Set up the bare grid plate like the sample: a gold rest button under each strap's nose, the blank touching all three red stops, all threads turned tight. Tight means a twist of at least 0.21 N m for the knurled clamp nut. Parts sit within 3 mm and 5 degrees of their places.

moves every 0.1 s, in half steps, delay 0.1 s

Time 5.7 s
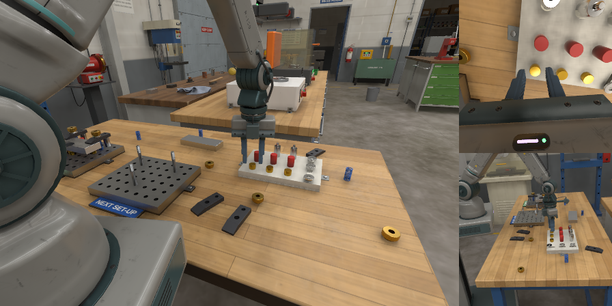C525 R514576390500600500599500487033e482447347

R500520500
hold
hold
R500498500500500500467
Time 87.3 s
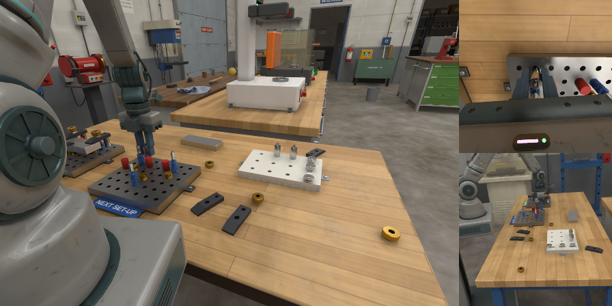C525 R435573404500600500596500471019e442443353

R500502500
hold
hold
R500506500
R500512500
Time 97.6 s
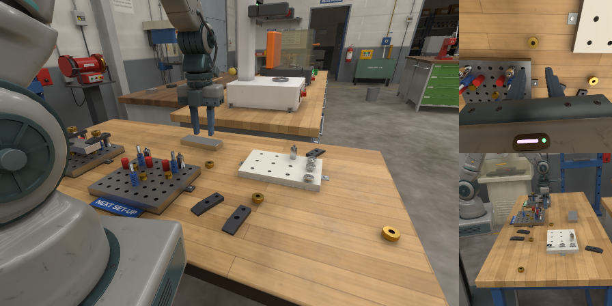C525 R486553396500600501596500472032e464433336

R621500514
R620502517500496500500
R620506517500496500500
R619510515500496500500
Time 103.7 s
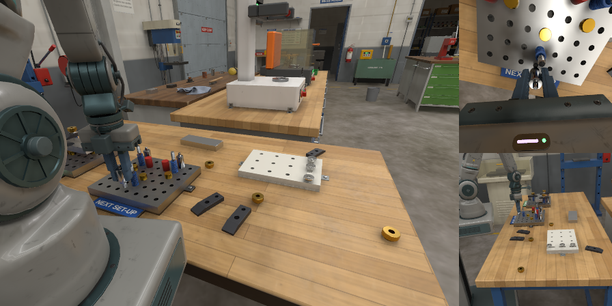C525 R435569363500600500600500496019e444428331

R501500502
R501504502
R500512500
R500518500
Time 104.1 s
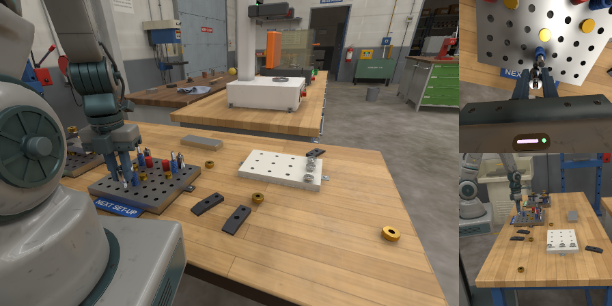C525 R435570363500600500600500496019e444429332

R500518500
R500514500
R500510500
R500508500
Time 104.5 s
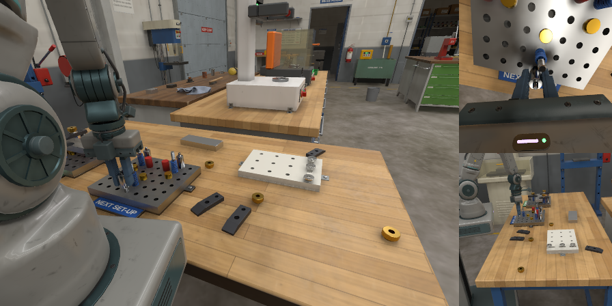C525 R435573363500600500600500496019e443431336

hold
hold
hold
R500506500
R500512500
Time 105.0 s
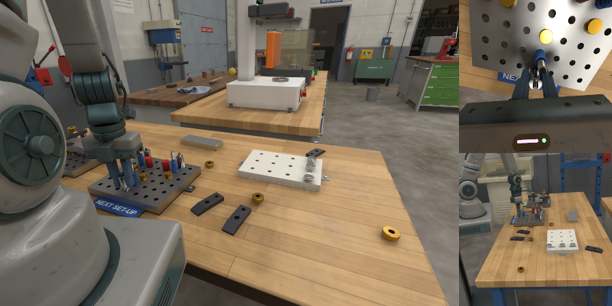C525 R435574363500600500600500496019e442431337

R500514500
R500510500500500500510
hold
R500502500
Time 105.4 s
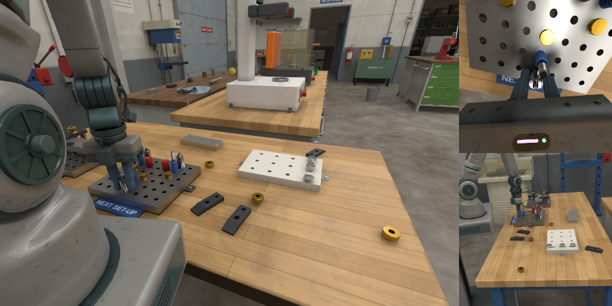C525 R435576363500600500600500496029e442433339

hold
R500496500
R500480500
R500458500
R500424500
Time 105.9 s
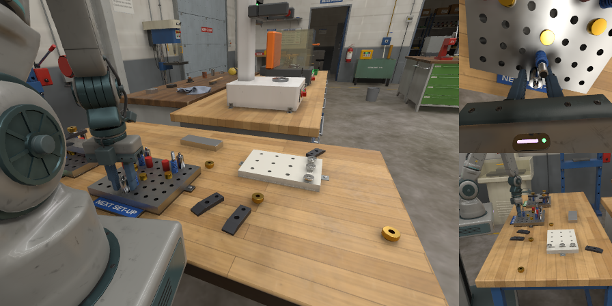C525 R434574363500600500600500496029e443430335

R504404505
R520412537500494500500
R537440576498484501516
R552470609498472501500
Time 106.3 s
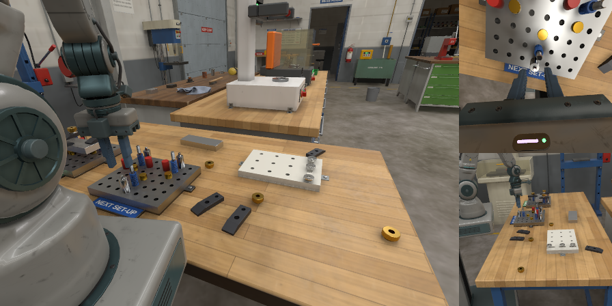C525 R437557367500600501600500499029e447425321

R556488620500462500526e541526564
R558500619500456500500e547536574
R560506619500452500515e549542578
R560512619499450498500e549548578
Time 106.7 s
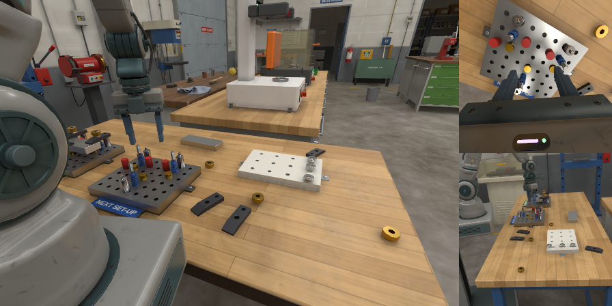C525 R447555391499600500597501525074e456431335

R558514619501448497500
R556520620502448499500
R556524620502450499500
R557530617502450499500
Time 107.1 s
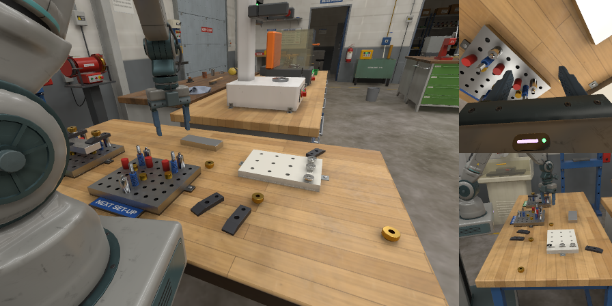C525 R459558415500600499582501557076e466443351

R556536614502450499500
R551548607500452500500
R546558594500456500500
R530562568502466499500
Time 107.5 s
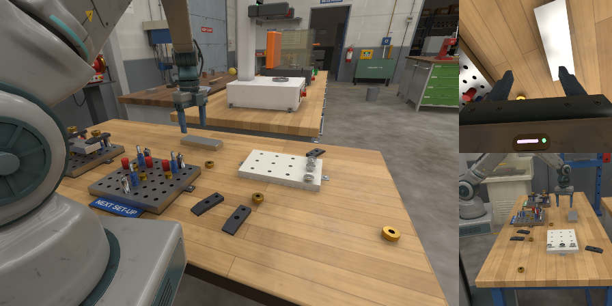C525 R469566437500600499558501581076e474462365

R517554539502476499500
R504532516502488499500
R500512504
hold
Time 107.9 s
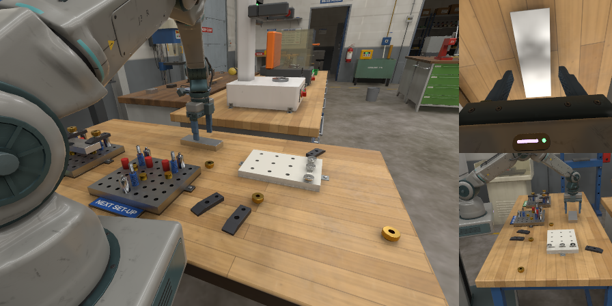C525 R473575444500600499546501589076e476470370

hold
hold
R494506502
R489512506
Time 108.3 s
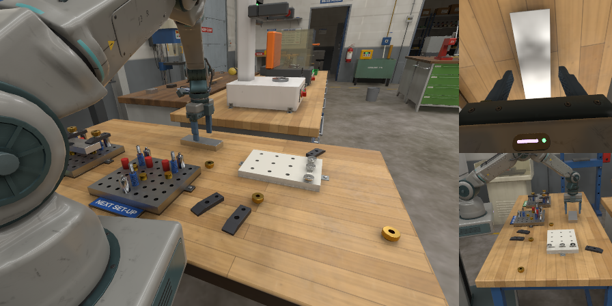C525 R473575444500600500546500589076e476470370

R491522505
R496528501
R502530499
R500528500
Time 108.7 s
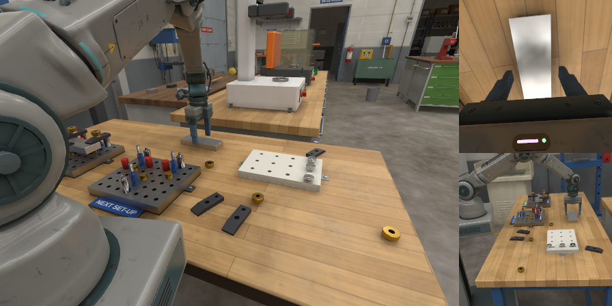C525 R471580445500600500546500589076e475473372

R498520501
hold
R500500500
R500498500500498500460
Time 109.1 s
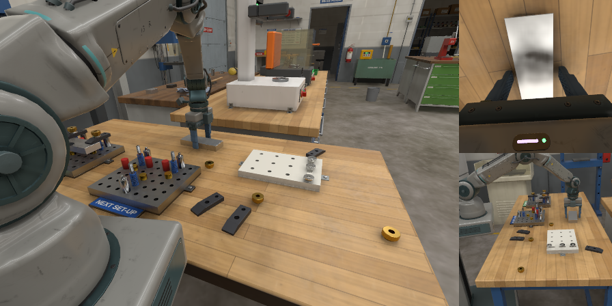C525 R471583445500600500546500589076e475474372

R500498500500500500460
R500500500500500500460
R500500500500500500490
R500496500500500500490
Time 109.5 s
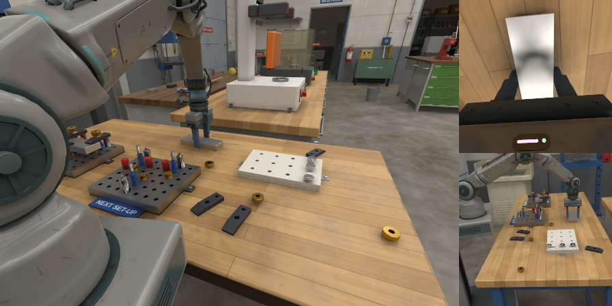C525 R471583445500600500546500589056e475474372

R500484500500500500490
R499464496
R495434487
R488410475
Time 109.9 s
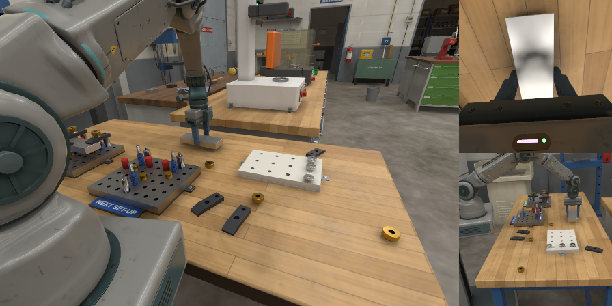C525 R471577444500600500546500589056e475470370

R481402456502498499500
R472408438500496500500
R466422421
R461432414498498501500
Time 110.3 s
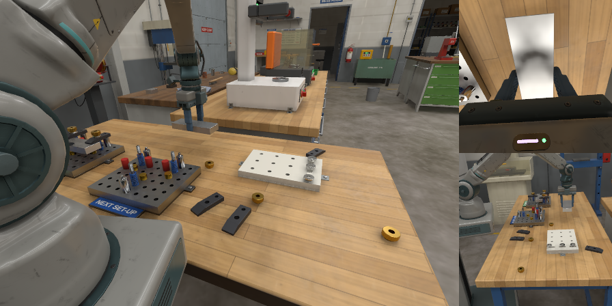C525 R466560433500600500544500590056e473453359

R458444407500496500500
R454452402
R453462398498496501500
R455470397
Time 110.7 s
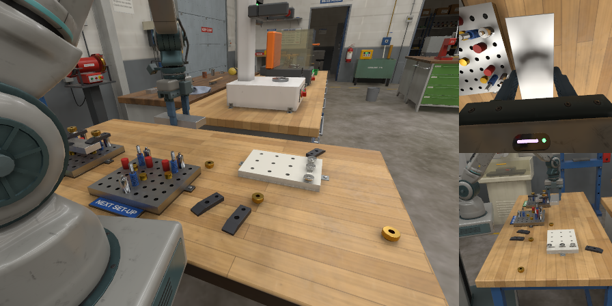C525 R457550414500600501542499591056e467438344

R455480397498496501500
R454488395
R452500394500496500500
R456516399
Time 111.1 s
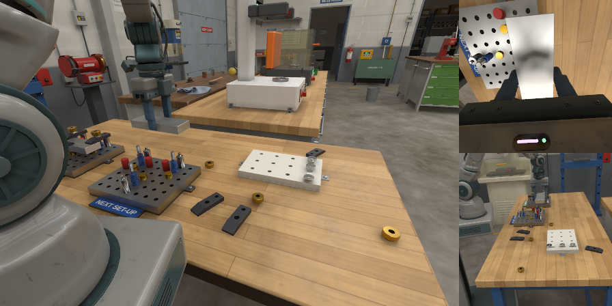C525 R448548393500600500540499592056e461429330

R466546421498496501500
R477570449
R489576476
R495560491
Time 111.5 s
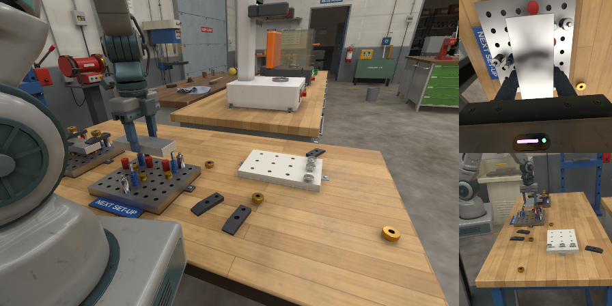C525 R443560381500600500538500592056e459430332

R499532498
R500510500
hold
hold
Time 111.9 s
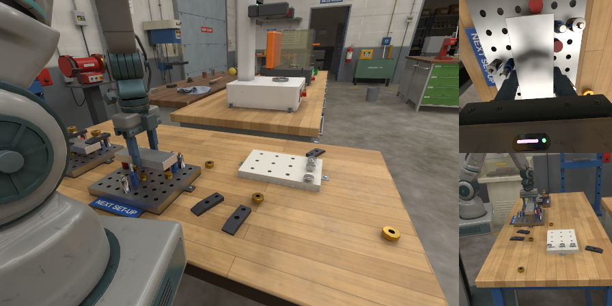C525 R443565381500600500538500592056e459432336

R500506500
R500518500
R499524498500498500500
R500520500
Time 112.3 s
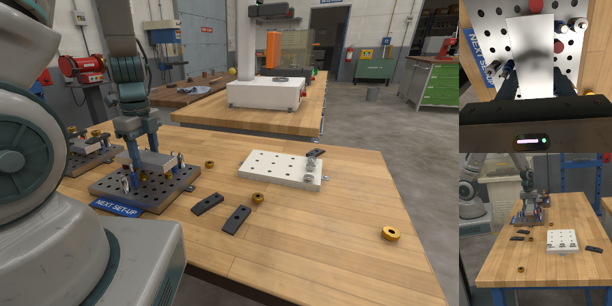C525 R443568381500600500538500592056e459434339

R500516500
R502514499
R500512500
R500508500
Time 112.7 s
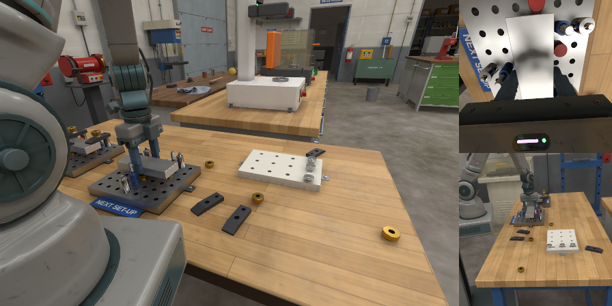C525 R443572381500600500538500593056e459436342

R498502501
R500498504
R498496505
R498498505
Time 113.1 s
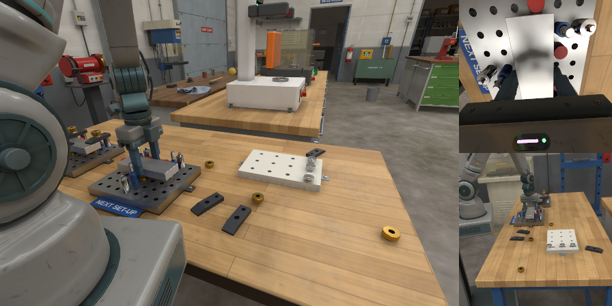C525 R443573382500600500538500593056e458436343

hold
R499496503
hold
hold
